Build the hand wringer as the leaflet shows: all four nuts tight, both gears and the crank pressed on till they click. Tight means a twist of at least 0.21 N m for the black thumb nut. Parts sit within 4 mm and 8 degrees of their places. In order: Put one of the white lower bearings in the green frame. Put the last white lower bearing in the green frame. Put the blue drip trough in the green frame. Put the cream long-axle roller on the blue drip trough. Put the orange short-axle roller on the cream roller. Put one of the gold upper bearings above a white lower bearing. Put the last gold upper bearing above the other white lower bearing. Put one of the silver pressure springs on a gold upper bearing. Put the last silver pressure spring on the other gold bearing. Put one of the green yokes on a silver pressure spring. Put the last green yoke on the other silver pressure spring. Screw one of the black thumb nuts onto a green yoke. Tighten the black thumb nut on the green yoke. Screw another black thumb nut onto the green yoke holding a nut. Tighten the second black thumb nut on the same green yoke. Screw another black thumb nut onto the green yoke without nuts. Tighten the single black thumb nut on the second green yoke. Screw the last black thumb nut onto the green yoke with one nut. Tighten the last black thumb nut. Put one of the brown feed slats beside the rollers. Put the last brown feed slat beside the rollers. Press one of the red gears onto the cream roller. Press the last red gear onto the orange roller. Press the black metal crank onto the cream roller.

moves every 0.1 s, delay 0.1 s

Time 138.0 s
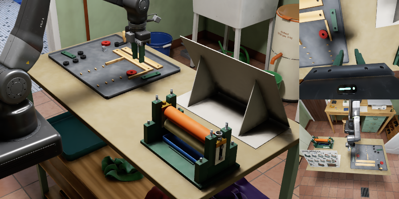C531 R488689644500600500558500419035e425577603

R476508548
R476508547501501500500
R476508547
R476508547
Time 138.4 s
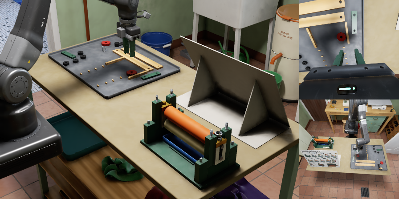C531 R478692666500600499557499418037e422582615

R476508548
R476508548
R476508547
R476508547
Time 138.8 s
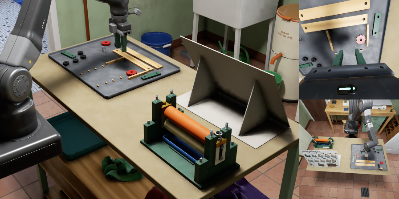C531 R468696688500600499557499418038e418590627

R476508547
R476508547
R477509547501501500500
R477509547501501500503
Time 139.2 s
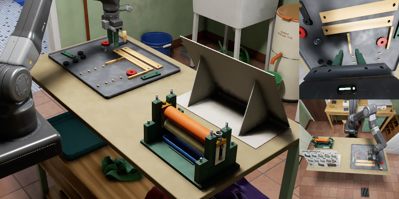C531 R458700709500600499557499418038e414602640

R476510546
R477511545
R480513539
R484514530
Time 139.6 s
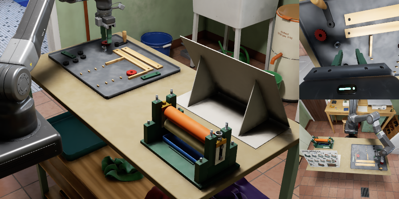C531 R448705730500600500557499418041e410618652

R491512517
R497510505
R500505499
hold
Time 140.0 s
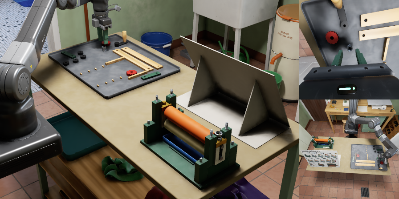C531 R445711736500600500557500418041e409625655

R500499499
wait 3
R501498498
R501498497
hold
